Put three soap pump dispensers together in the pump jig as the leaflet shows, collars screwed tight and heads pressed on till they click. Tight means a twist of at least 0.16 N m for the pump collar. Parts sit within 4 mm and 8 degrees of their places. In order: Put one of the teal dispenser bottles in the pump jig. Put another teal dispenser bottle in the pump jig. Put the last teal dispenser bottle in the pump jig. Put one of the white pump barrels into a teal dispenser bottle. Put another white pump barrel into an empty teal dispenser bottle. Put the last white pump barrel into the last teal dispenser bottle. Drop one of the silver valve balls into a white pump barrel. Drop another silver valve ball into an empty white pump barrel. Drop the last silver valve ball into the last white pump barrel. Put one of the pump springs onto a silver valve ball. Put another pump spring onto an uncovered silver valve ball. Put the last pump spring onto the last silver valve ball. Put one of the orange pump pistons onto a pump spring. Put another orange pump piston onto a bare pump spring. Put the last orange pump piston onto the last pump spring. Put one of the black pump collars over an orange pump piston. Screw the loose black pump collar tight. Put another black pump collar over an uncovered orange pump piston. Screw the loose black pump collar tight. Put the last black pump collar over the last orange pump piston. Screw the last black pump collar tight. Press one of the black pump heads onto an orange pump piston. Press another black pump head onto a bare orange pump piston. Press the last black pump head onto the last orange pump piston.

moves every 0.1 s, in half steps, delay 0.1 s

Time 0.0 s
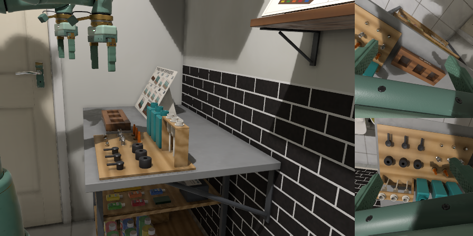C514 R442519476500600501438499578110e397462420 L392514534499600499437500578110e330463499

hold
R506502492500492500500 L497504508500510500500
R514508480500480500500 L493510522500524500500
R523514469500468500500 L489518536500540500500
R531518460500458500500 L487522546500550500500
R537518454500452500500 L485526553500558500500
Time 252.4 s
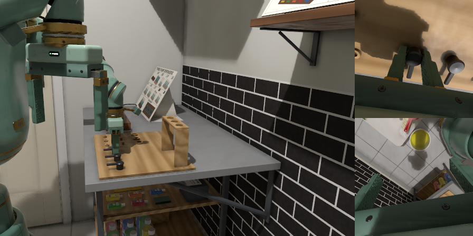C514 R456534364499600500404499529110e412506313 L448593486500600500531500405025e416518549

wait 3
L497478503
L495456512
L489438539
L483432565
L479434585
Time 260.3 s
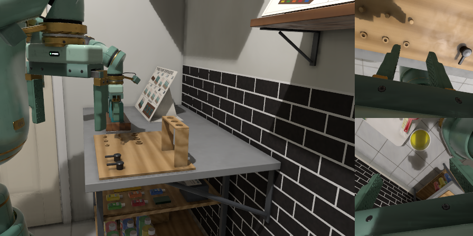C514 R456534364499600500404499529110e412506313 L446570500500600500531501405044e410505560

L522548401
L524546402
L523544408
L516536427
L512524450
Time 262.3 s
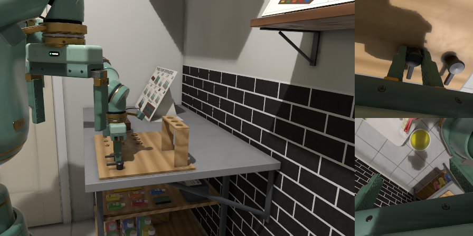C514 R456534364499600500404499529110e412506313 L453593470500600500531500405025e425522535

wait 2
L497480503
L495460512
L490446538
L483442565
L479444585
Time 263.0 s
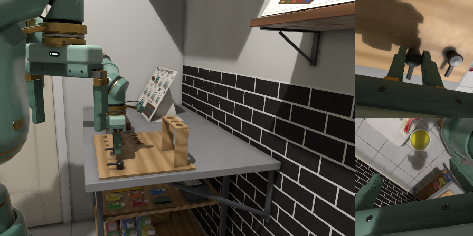C514 R456534364499600500404499529110e412506313 L452584475501600500531500405025e422515543

L478450593
L475454596
L475454596
L475454596
L476454598
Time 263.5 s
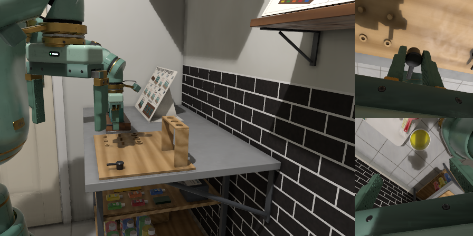C514 R456534364499600500404499529110e412506313 L446571500501600500531500405025e406503563

L478454596
L476454598
L476454598
L476454598
L475454596
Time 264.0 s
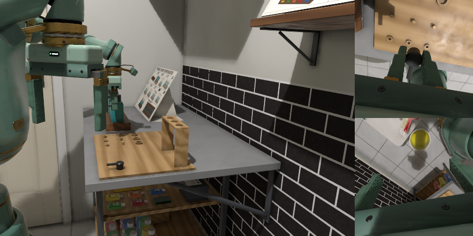C514 R456534364499600500404499529110e412506313 L439557528500600499531499405025e383492574

L475454596
L475454596
L478456596
L476462600
L475468602
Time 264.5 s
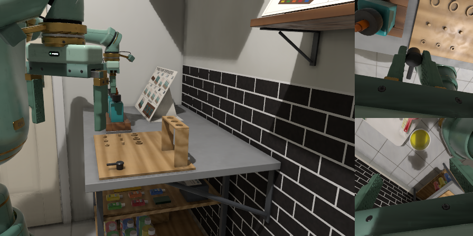C514 R456534364499600500404499529110e412506313 L433547552500600499531499405025e363483576

L475476602503500500500
L475482605
L475490605e470498497
L475494599
L481498578
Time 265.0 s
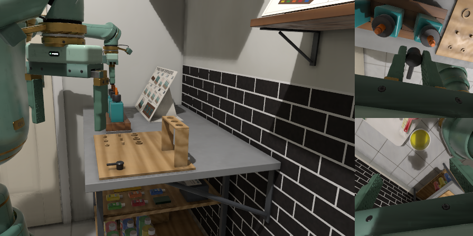C514 R456534364499600500404499529110e412506313 L426541582500600499531499405025e354481575

L486500554
L494500527
L498500507
hold
hold
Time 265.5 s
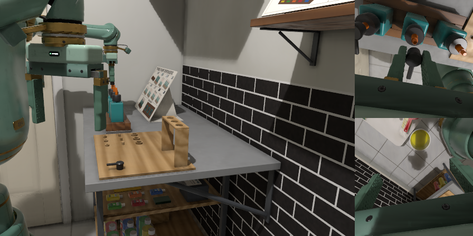C514 R456534364499600500404499529110e412506313 L424542589500600500531500405025e353481575

hold
L508506503
L515510505
L514510507
L510510505
L504508502
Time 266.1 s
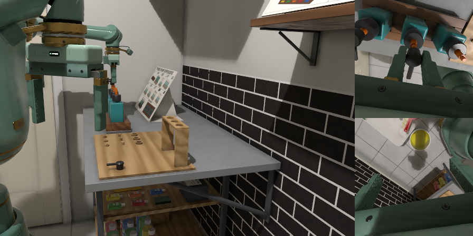C514 R456534364499600500404499529110e412506313 L427544590500600500531500405025e356482575

L500508500
L500512500
L498516501
L499518498
L499522498
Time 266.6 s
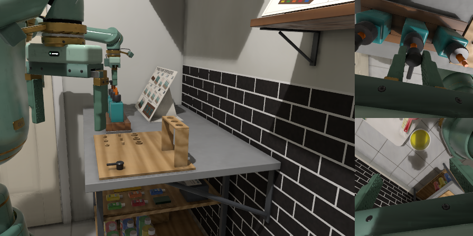C514 R456534364499600500404499529110e412506313 L427547590500600500531500405025e357482576

L498522501
L500524503
hold
hold
hold
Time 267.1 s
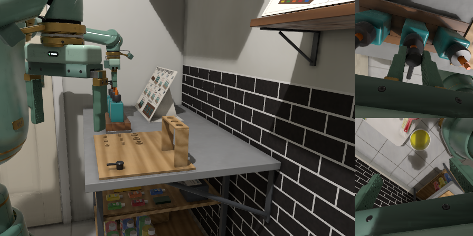C514 R455534363499600500404499529110e412506313 L427548590500600500531500405025e357482576

L500508500
L500500500498500501519
hold
L500500500
hold
L499494498
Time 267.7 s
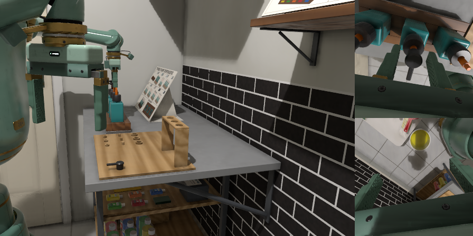C514 R456534364499600500404499529110e412506313 L427548590500600500531500405044e357482576

L498480501
L500462497
L503446479
L507444457
L515478432
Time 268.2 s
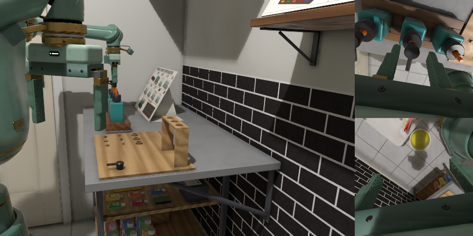C514 R456534364499600500404499529110e412506313 L428538586500600500531500405044e356481575

L520516411
L524528400
L524522397
L523520395
L523522395
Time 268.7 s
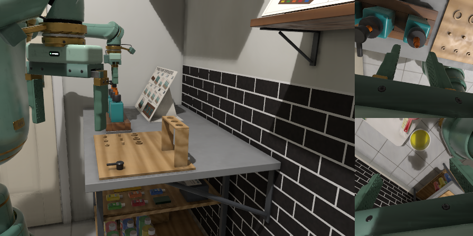C514 R456534364499600500404499529110e412506313 L434543560500600501532501405044e363483576

L522528398
L524534402
L522538404
L521538402e570528489
L521538402e578526483
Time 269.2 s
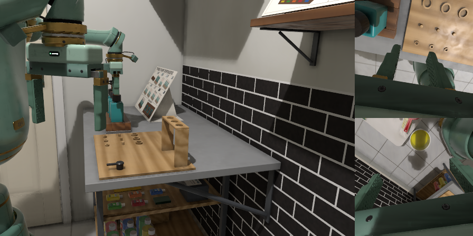C514 R456534364499600500404499529110e412506313 L439551536499600501532501405044e381491575

L521538402
L522538404
L521538402
L521538402
L521538402
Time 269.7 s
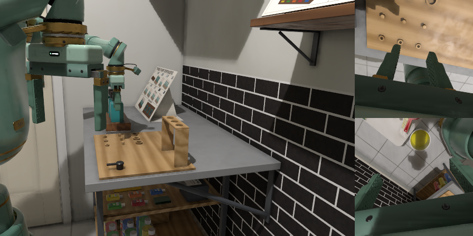C514 R456534364499600500404499529110e412506313 L445562510499600501531501405044e404500565

L522538404497500500500
L522540404
L522540404
L522538404
L522538404
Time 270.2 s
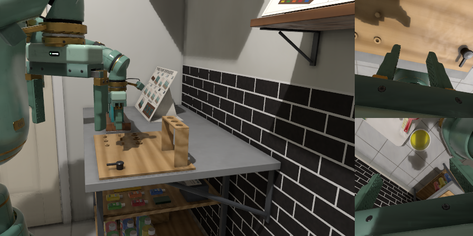C514 R456534364499600500404499529110e412506313 L451573484499600500531500405044e422510547

L521540402
L522538404
L522536409
L516530427
L510518451
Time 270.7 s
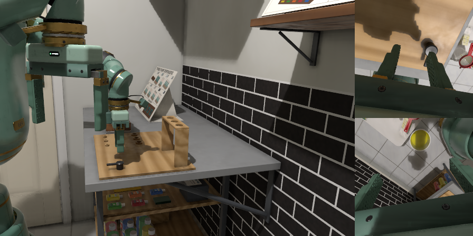C514 R456534364499600500404499529110e412506313 L457583458499600500531501405044e432518524

L507508478
hold
hold
L498500501
hold
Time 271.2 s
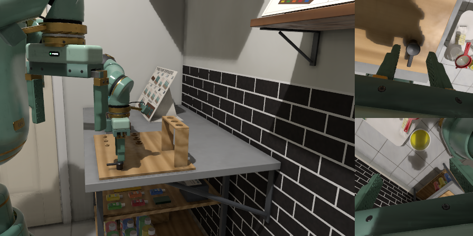C514 R456534364499600500404499529110e412506313 L458585454500600500531500405044e433519521

hold
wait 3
L497526500
L496548501
L497542500
L500522500
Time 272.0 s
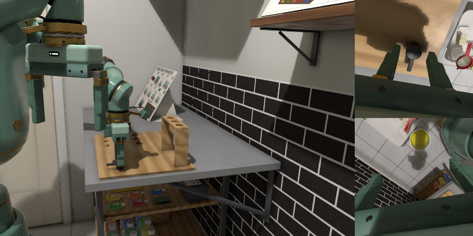C514 R456534364499600500404499529110e412506313 L458591454500600500531500405044e431523520

L500508500
hold
hold
L498500501500498500460
L498500501500498500460
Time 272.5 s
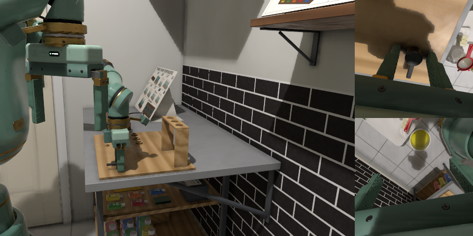C514 R456534364499600500404499529110e412506313 L458593454500600500532500405042e431524520

L500498500500500500460
L500498500500500500490
L500498500500500500490
L498500501500500500490
hold
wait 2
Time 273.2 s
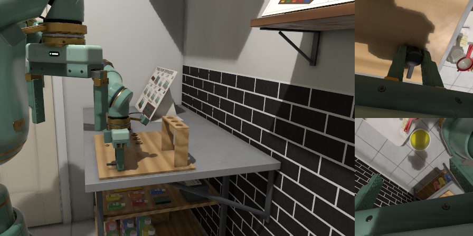C514 R456534364499600500404499529110e412506313 L458593454500600500532500405025e431524520

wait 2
L498478504
L496458511
L492444539
L483440568
L477446589
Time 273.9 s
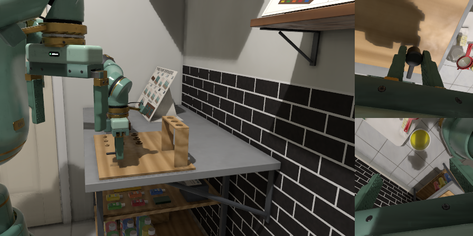C514 R456534364499600500404499529110e412506313 L455581464501600499532499405025e430517530

L475456599
L475458602
L475460602
L475460602
L473460603
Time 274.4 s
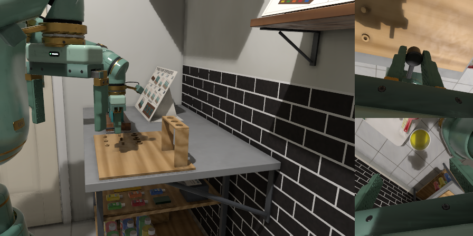C514 R456534364499600500404499529110e412506313 L449571488500600499532499405025e417508553

L473460603
L476460603502502499500
L476460603
L475460602501500502500
L475460602
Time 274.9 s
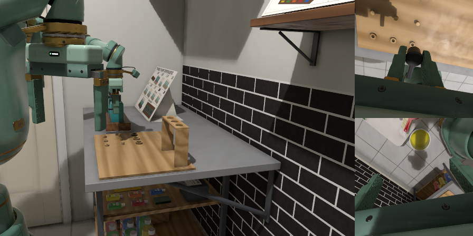C514 R456534364499600500404499529110e412506313 L443560516501600500531499405025e395497570

L475460605
L475460605
L475458602
L475458602
L475460602
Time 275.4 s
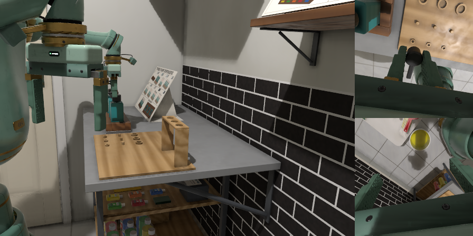C514 R456534364499600500404499529110e412506313 L436549543500600499531499405025e371487576

L475462602
L476466598
L481476578503500500500
L486488557
L494496529
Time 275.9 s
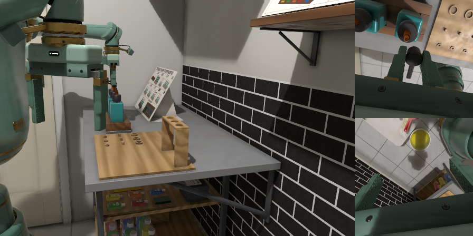C514 R456534364499600500404499529110e412506313 L431542566500600500531500405025e359482576

L498498510
hold
hold
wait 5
L510504502
L517510504
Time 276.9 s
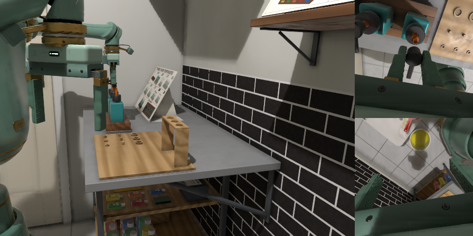C514 R456534364499600500404499529110e412506313 L431542567500600500531500405025e359482576

L515512505
L508510503
L501508502
L500508500
L500512500
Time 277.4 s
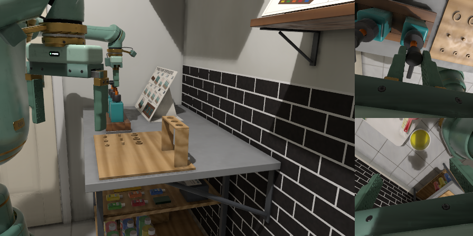C514 R456534364499600500404499529110e412506313 L433545568500600500532500405025e362483576

L500516500
L500518500
L498520501
L498522501
L498522501
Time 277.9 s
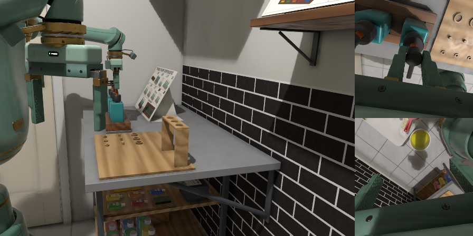C514 R455534364499600500404499529110e412506313 L434548568500600500532500405025e362483576

L498516501
hold
hold
L498508501
L498500501498500501519
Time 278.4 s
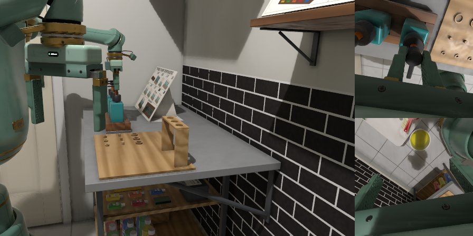C514 R456534364499600500404499529110e412506313 L434548568500600500532500405025e362483576

hold
hold
L499498498
L499494498
L500482500
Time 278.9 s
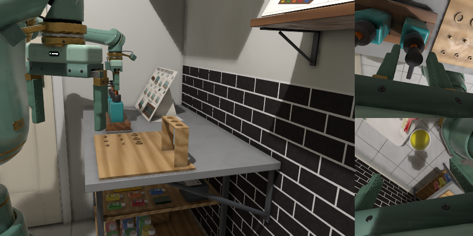C514 R456534364499600500404499529110e412506313 L433548568500600500532500405044e362483576

L500466500
L496442498
L489422496
L478414493
L472418490e483496499
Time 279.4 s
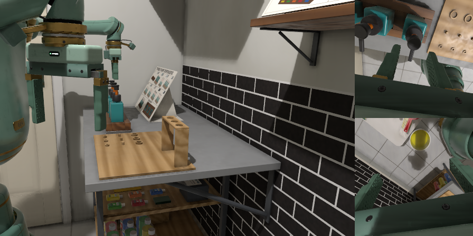C514 R456534364499600500404499529110e412506313 L431530567501600500532500405044e359481576

L475438493
L482460495
L490480498
hold
hold
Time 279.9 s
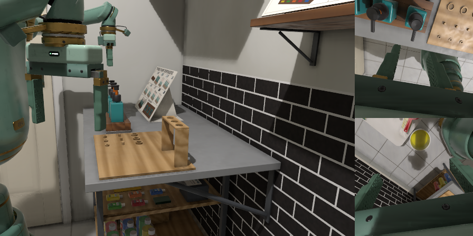C514 R456534364499600500404499529110e412506313 L428522566500600500531500405044e356480575

L499500498
hold
hold
hold
hold
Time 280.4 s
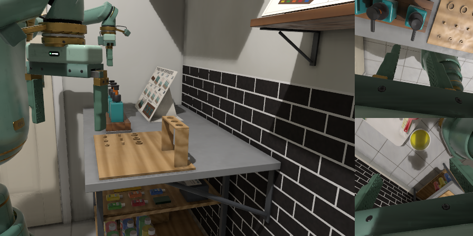C514 R456534364499600500404499529110e412506313 L427522566500600500531500405044e357480575

hold
hold
hold
hold
hold
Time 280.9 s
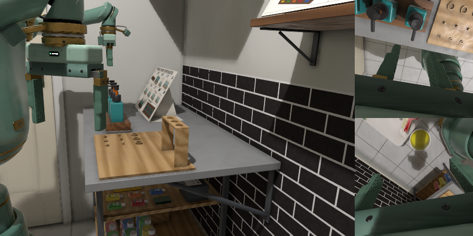C514 R456534364499600500404499529110e412506313 L427522566500600500531500405044e357480575

done
